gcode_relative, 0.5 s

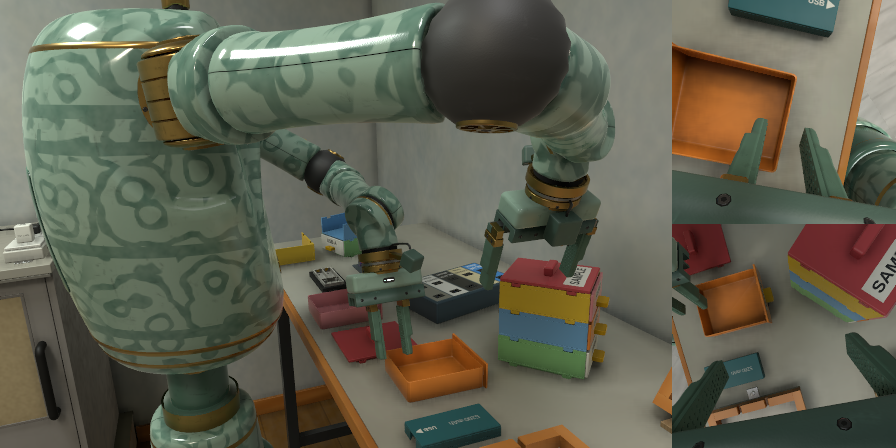R 441 -257 200, 3 35 -94, 100 -8 1, 110. L 294 -136 60, -1 -32 -95, -100 4 0, 32. Base. Camera 10 -809 454, 28 93 -25, 95 -30 -6

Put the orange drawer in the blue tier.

T2 G91 G1 X-1.3 Y-4.5 Z-30.5
